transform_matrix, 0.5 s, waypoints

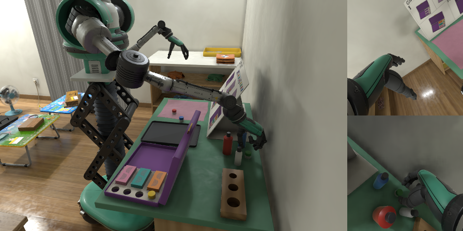R 634 -344 854, 0 1 -100, 100 1 0, 35, tips 15 21 124, 24 71 125, 6 72 125, -10 40 66, -21 39 60. L 329 420 1025, 0 1 -100, -98 18 1, 96, tips 15 12 123, 21 -106 124, 4 -106 125, -13 -107 122, -28 -104 102. Base. Camera 399 -1101 1358, -6 89 -45, 100 6 -2
right matrix: -0.005 1.000 0.002 0.634 1.000 0.005 0.007 -0.344 0.007 0.002 -1.000 0.854; gripper: 0.035; thumb: 0.015 0.021 0.124; index: 0.024 0.071 0.125; middle: 0.006 0.072 0.125; ring: -0.010 0.040 0.066; little: -0.021 0.039 0.060
left matrix: -0.179 -0.984 -0.005 0.329 -0.984 0.179 0.009 0.420 -0.008 0.006 -1.000 1.025; gripper: 0.096; thumb: 0.015 0.012 0.123; index: 0.021 -0.106 0.124; middle: 0.004 -0.106 0.125; ring: -0.013 -0.107 0.122; little: -0.028 -0.104 0.102
base: 0.000 0.000 0.000

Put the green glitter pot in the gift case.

right matrix: 0.005 1.000 0.006 0.636 1.000 -0.005 0.005 -0.347 0.005 0.005 -1.000 0.825; middle: 0.007 0.072 0.125; ring: -0.010 0.040 0.065; little: -0.021 0.039 0.059
